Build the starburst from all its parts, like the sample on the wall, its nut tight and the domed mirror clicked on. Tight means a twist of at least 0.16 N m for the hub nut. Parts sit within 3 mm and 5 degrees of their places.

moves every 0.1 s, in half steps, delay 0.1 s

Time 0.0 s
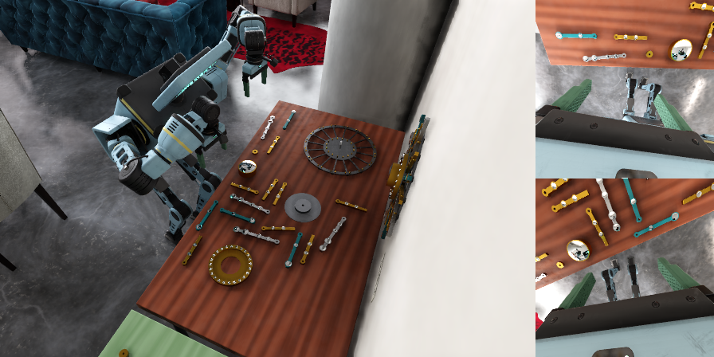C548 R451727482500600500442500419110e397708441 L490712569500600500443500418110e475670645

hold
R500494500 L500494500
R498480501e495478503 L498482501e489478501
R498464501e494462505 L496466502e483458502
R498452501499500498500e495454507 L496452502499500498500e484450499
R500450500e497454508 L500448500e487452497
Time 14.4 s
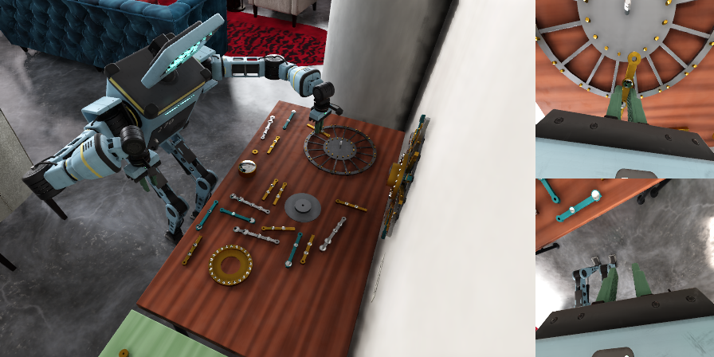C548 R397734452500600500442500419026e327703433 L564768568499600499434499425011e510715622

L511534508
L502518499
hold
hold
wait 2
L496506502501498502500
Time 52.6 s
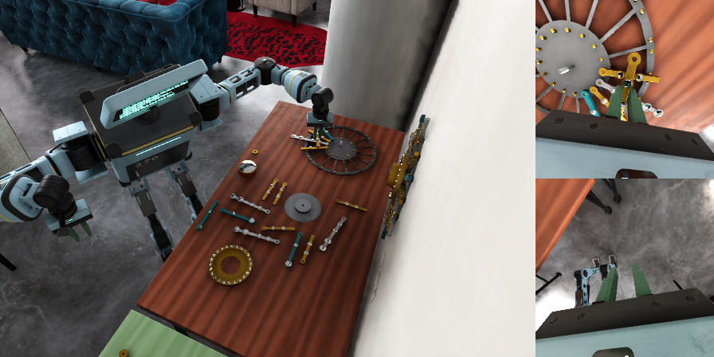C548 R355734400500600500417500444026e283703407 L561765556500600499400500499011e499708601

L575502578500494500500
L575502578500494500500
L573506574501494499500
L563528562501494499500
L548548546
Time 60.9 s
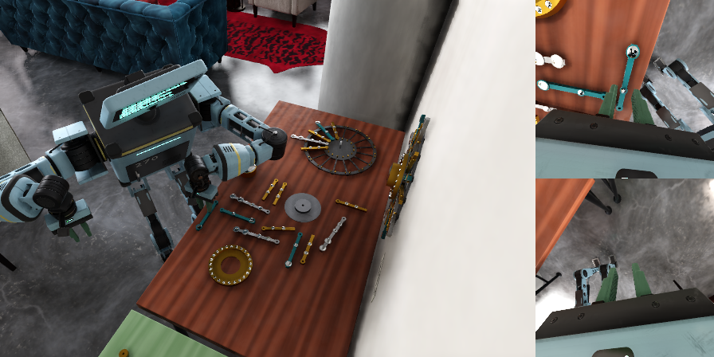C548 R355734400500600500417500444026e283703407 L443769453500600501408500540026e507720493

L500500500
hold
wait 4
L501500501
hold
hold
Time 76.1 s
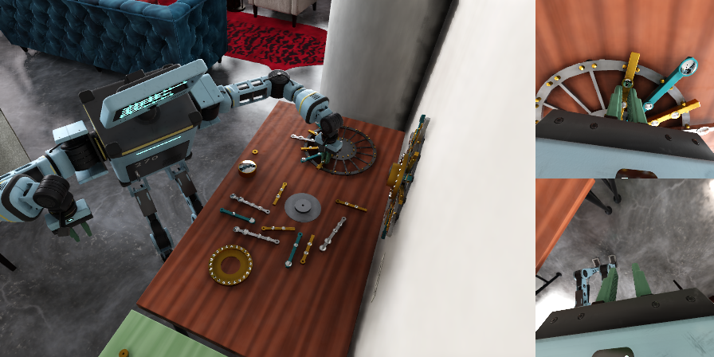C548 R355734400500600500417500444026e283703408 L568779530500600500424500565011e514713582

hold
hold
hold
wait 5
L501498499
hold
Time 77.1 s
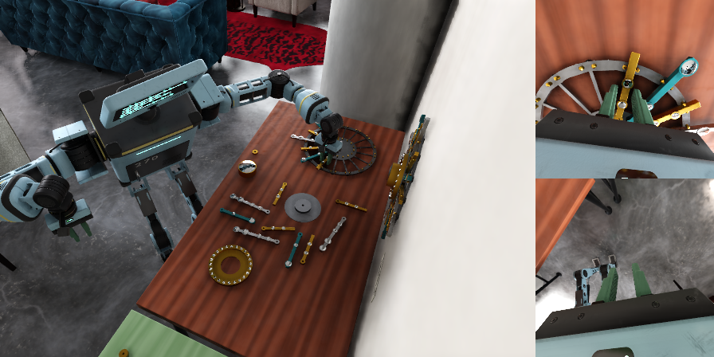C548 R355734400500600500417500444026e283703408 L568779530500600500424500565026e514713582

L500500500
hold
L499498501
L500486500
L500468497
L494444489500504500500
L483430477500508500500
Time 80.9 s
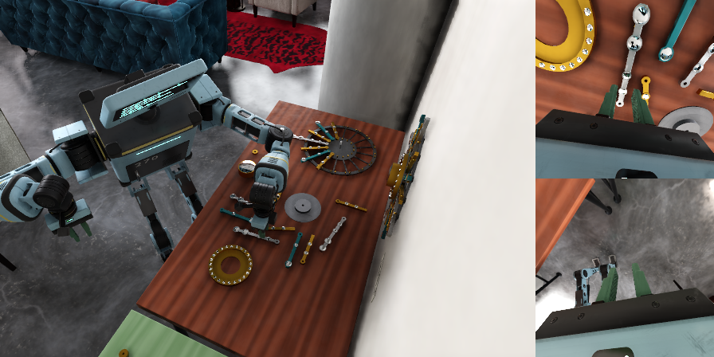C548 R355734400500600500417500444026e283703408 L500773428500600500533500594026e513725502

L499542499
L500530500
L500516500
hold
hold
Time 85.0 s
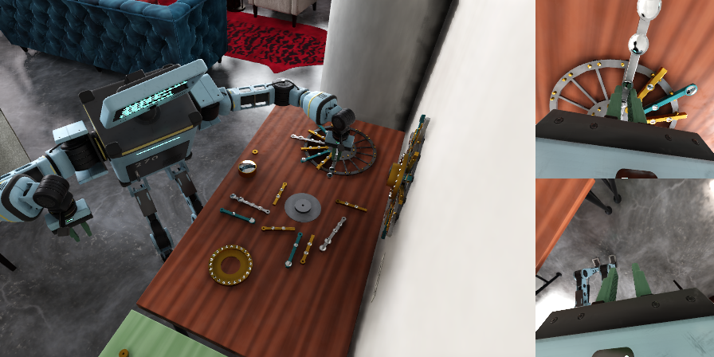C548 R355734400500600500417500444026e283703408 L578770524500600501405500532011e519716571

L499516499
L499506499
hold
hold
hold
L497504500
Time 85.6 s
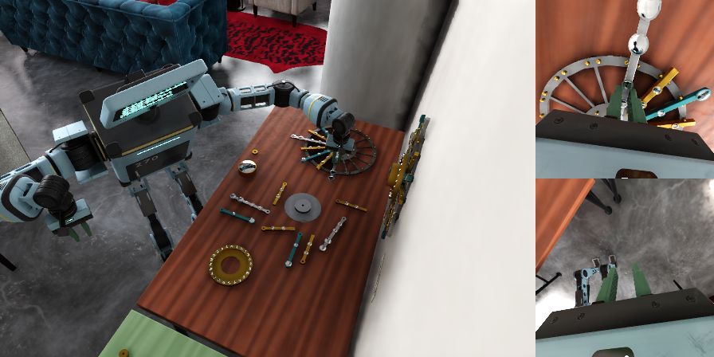C548 R355734400500600500417500444026e283703408 L578775525500600501405500530011e519717571

L496510502
L499514501
L500512500
L500512500
L500510500
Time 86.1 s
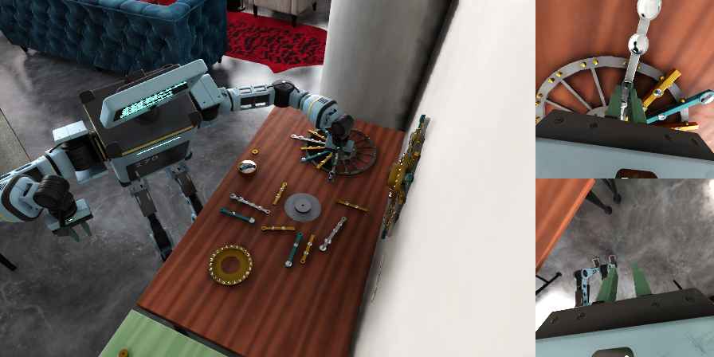C548 R355734400500600500417500444026e283703408 L578778525500600501405500530011e518717572

L500506500
L500502500500500500515
L500502500
hold
hold
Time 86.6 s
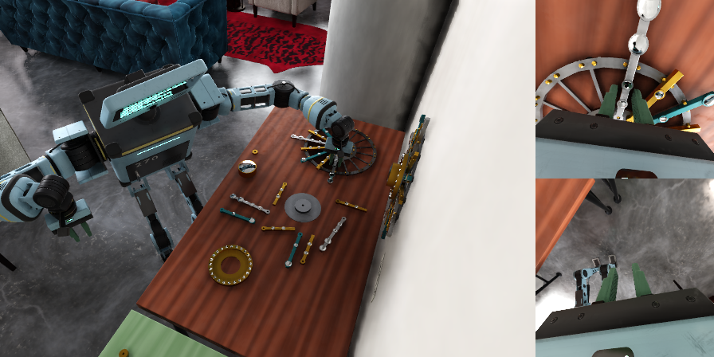C548 R355734400500600500417500444026e283703408 L578779525500600501405500530026e518718571

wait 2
L500484500
L499466499
L488442492500502500500
L472430483
L446446464500502500500
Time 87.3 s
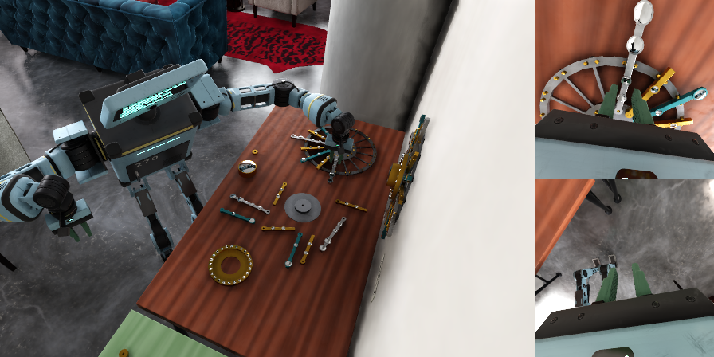C548 R355734400500600500417500444026e283703408 L577772524500600501405500531026e518716572

L420474449500504500500
L408492441500506500500
L408498441e500496503
L408500438499504501500e504496493
L408500438499506501500
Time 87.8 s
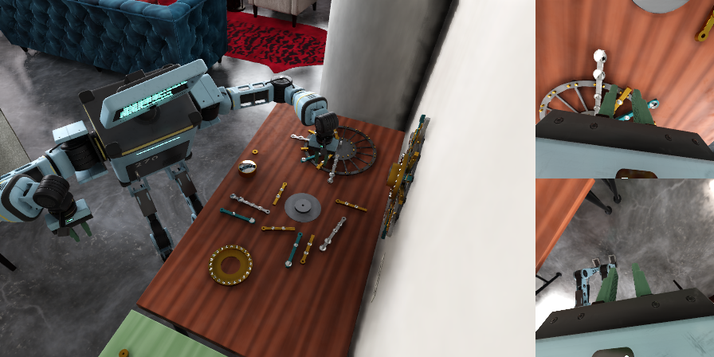C548 R355734400500600500417500444026e283703408 L557764510500600501406500534026e517714575

L408502438
L406502437499504501500
L408500438499506501500
L408500441500506500500
L414506443500504500500e514510448
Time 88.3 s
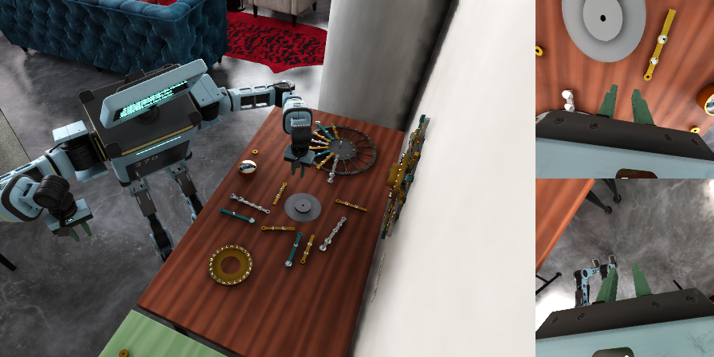C548 R355734400500600500417500444026e283703408 L531764493500600500408500538026e520716568

L427516450499504501500
L453522468
L481526488
L496518499
L500508500
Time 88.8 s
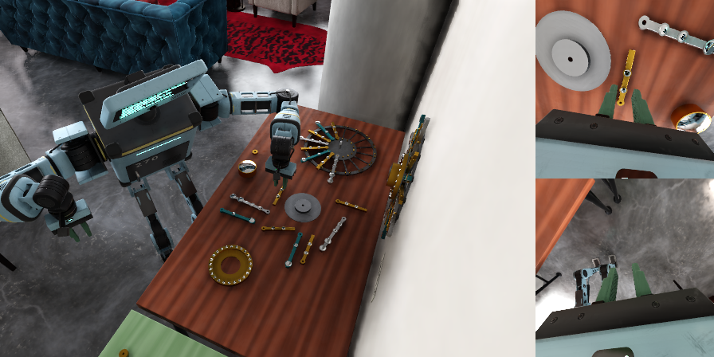C548 R355734400500600500417500444026e283703407 L515769482500600500409500541026e522719558

hold
hold
hold
L500510500
L500524500500498500500
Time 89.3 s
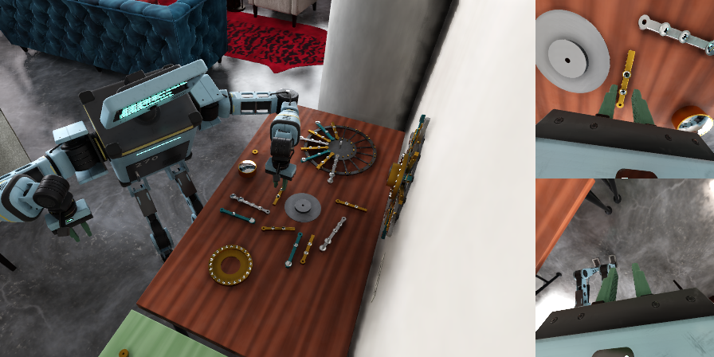C548 R355734400500600500417500444026e283703407 L515770482500600500409500541026e522720558

L500540500500496500500
L500548500500496500500
L501542499
L500530500
L500516500
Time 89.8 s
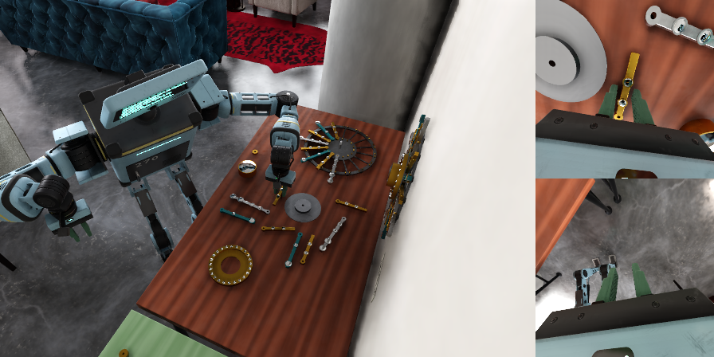C548 R355734400500600500417500444026e283703407 L516781482500600500408500539026e522723558

hold
hold
L500502500500500500474
hold
hold
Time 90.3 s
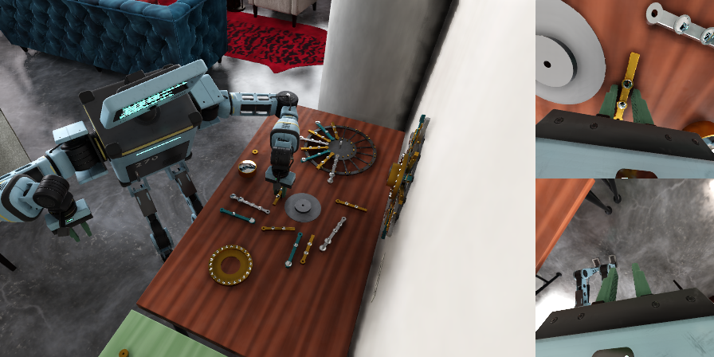C548 R355734400500600500417500444026e283703407 L515782482500600500408500539018e522723558

hold
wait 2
L501490499
L503472500
L504444504500498500500
L512426511500496500500
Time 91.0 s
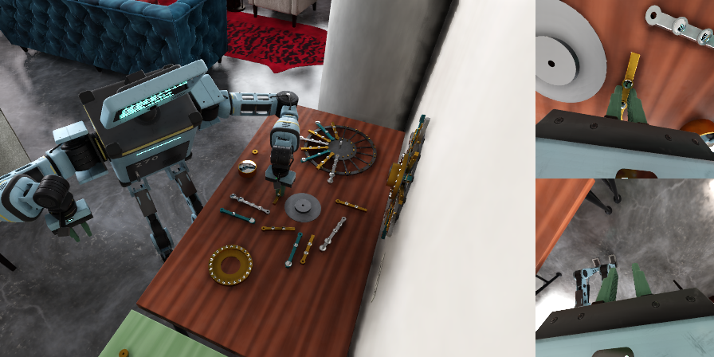C548 R355734400500600500417500444026e283703407 L516779482500600500408500539011e522723558

L535434529500490500500
L560456549500482500500
L577478561501478501500
L582494564501478501500
L581502563500478500500
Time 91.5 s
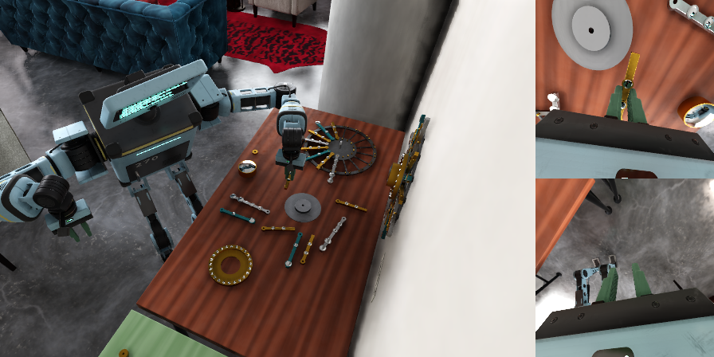C548 R355734400500600500417500444026e283703407 L528765492500600500404500527011e520717567

L581500563499476499500
L582500564501476499500
L582500564501476499500
L578502560500478500500
L569500555500480500500
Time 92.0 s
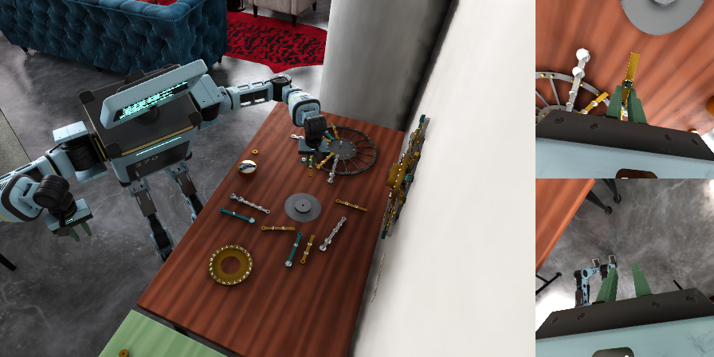C548 R355734400500600500417500444026e283703407 L550765510500600500400500505011e516714578

L550500540501486499500
L531500525501490499500
L515500511
hold
hold
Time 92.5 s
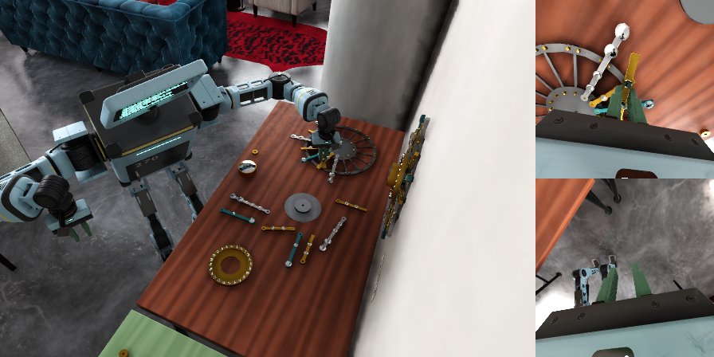C548 R355734400500600500417500444026e283703407 L562765520500600500400500493011e515713579

hold
hold
hold
B502505500
B507512501
B512519501
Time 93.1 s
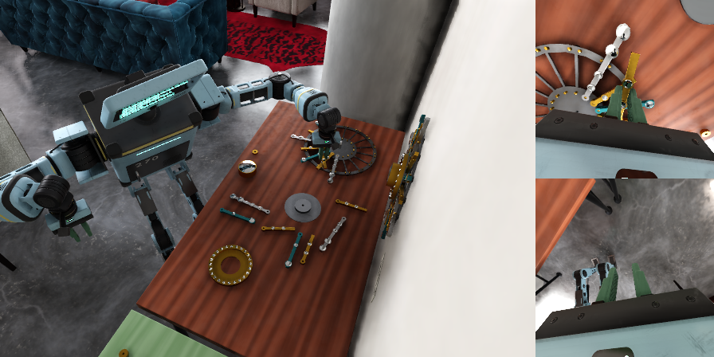C548 R356734401500600500417500444026e284703408 L563764520500600500400500493011e516713580

B515525501
B517530501
B518531502
B517529502
B515525501
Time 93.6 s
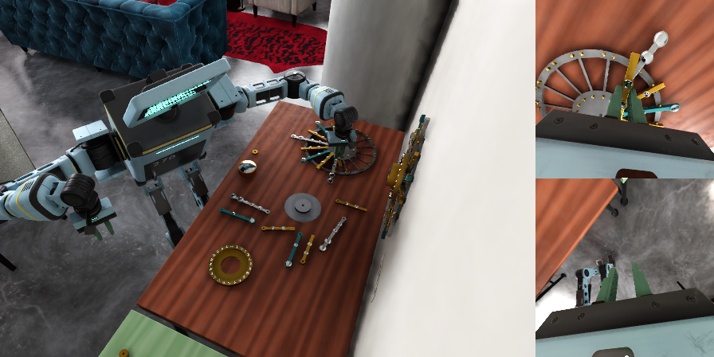C548 R375734402500600500417500444026e301703408 L581765522500600500400500492011e532713581

B512519501
B507512501
hold
hold
hold
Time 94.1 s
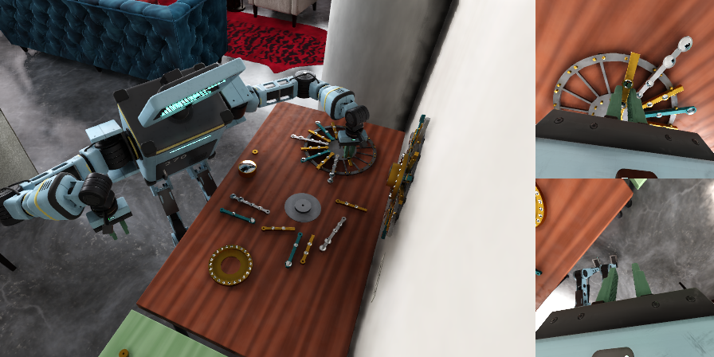C548 R384734402500600500417500444026e312703408 L590765523500600500400500492011e542713582

hold
hold
hold
hold
L500500500
L500508500
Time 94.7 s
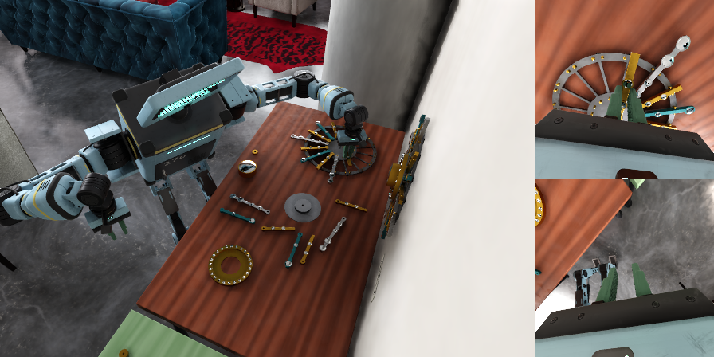C548 R383734402500600500417500444026e311703408 L589765523500600500400500492011e542713582

L501520499
L501532499
L501542499
L501536499
L500524500
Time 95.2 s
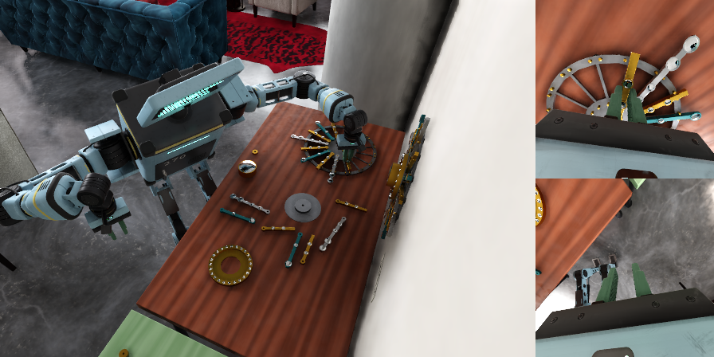C548 R383734402500600500417500444026e311703408 L589771523500600500400500492011e542714582

L500510500
hold
L500500500
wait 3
L498506496
L500512494501498501500
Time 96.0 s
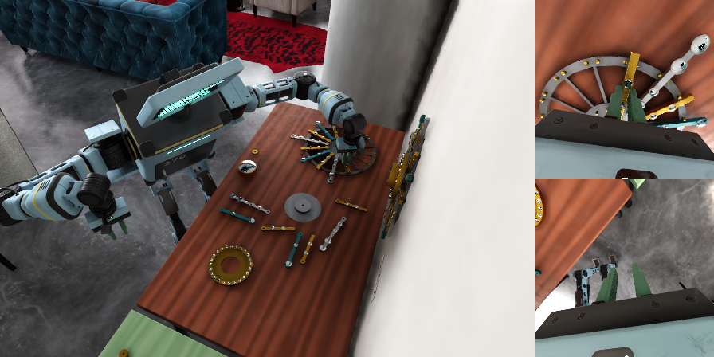C548 R383734402500600500417500444026e311703408 L589775523500600500400500492011e542714582

L500512494
L500510497
L500512500
L500512500
L500508500
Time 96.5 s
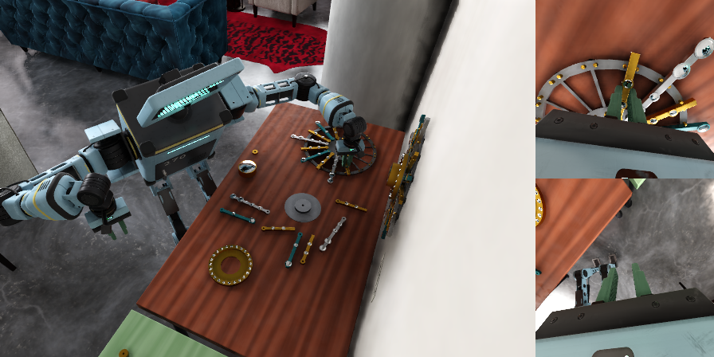C548 R383734402500600500417500444026e311703408 L589778522500600501400500491011e542715581

L500504500500500500515
hold
hold
hold
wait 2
L500484500
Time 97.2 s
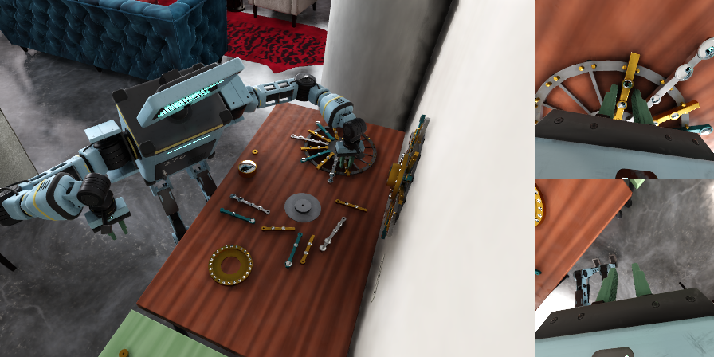C548 R383734402500600500417500444026e311703408 L589779522500600501400500491026e543716581

L499468499
L492444488
L485428472500504500500
L467446445500508500500
L451474420500510500500
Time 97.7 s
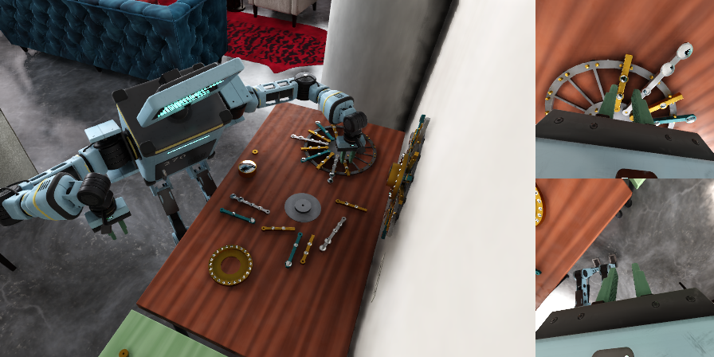C548 R383734402500600500417500444026e311703408 L588768519500600501400500493026e543715580

L445492406500512500500
L444498405500512500500e520514440
L444500407500512500500e519512436
L444498405499512499500
L444500405500512500500
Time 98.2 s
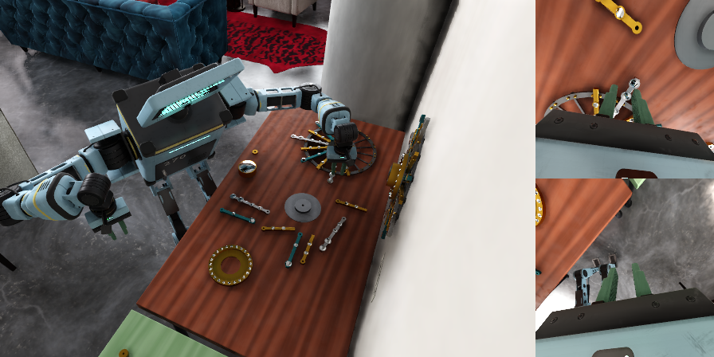C548 R383734402500600500417500444026e311703408 L574764495500600501400500503026e548719565

L444500405499512501500
L445500406499512501500
L442500406500512500500
L442500406500512500500
L445498406499512499500
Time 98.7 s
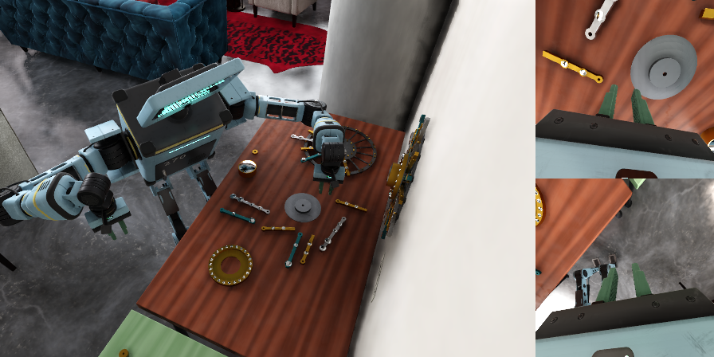C548 R383734402500600500417500444026e311703408 L558765468499600501401499515026e550724542

L445498406499514499500
L445500406500512500500e479496407
L442500406500512500500
L442498406499512499500
L442500406499512499500
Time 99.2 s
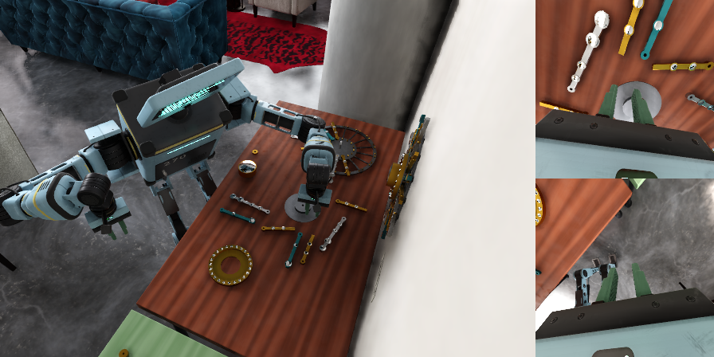C548 R383734402500600500417500444026e311703408 L543765442500600501404499526026e545724516

L445500406500512500500
L448508411500512500500
L454516423499510499500
L473524453497506500500
L489526482
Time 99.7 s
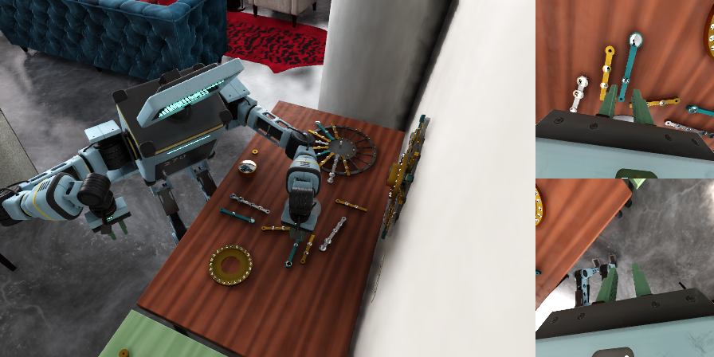C548 R383734402500600500417500444026e311703408 L529767417500600501407500537026e531723492

L500518497
hold
hold
hold
hold
L501512501
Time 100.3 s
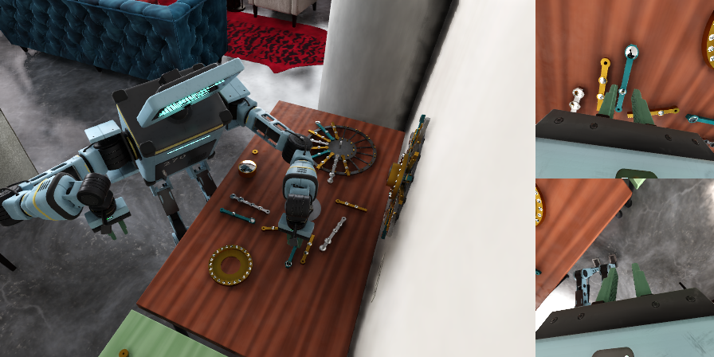C548 R383734402500600500417500444026e311703408 L527770415500600500407500538026e530725490

L500526500
L500542500500498500500e499512501
L501550499
L501542499500498500500
L499532501
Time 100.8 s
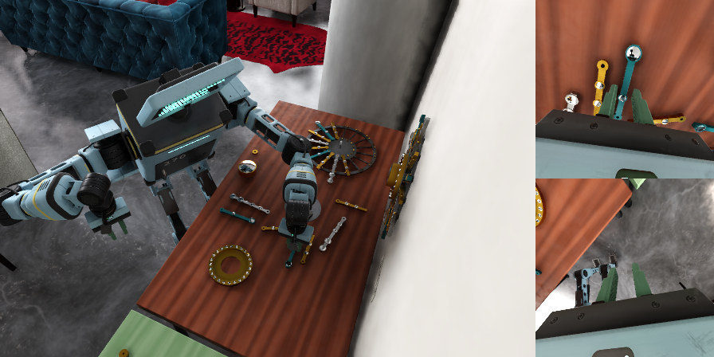C548 R383734402500600500417500444026e311703408 L528778415500600500407500537026e529728491

L500514500
L500504500
L500502500
L500502500500500500474
hold
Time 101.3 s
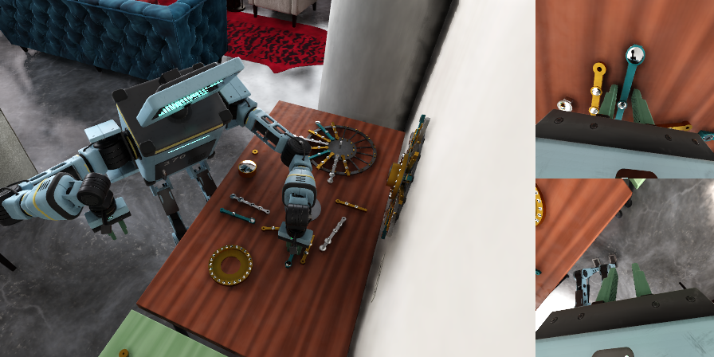C548 R383734402500600500417500444026e311703408 L527782415500600500407500536026e529730491

hold
hold
hold
hold
L501488499
L501468501
